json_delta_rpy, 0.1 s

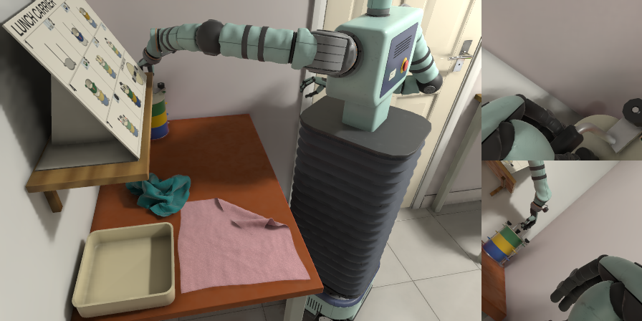R 303 -172 120, 59 41 -70, 58 39 72, 22, tips 13 22 105, 18 56 106, 4 56 105. L 699 341 223, 0 0 -100, -97 -24 0, 8, tips 12 -30 104, 18 -52 105, 3 -50 106. Base. Camera -336 1055 753, 51 -63 -59, -77 -63 1

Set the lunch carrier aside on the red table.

{"left": {"position": {"x": -0.6, "y": 0.3, "z": 0.5}, "grip": 0.11, "thumb": {"thumb_x": -0.2, "thumb_y": 1.8, "thumb_z": 0.0}, "index": {"index_x": 0.3, "index_y": -2.0, "index_z": 0.2}, "middle": {"middle_x": 0.0, "middle_y": -1.3, "middle_z": 0.1}}}
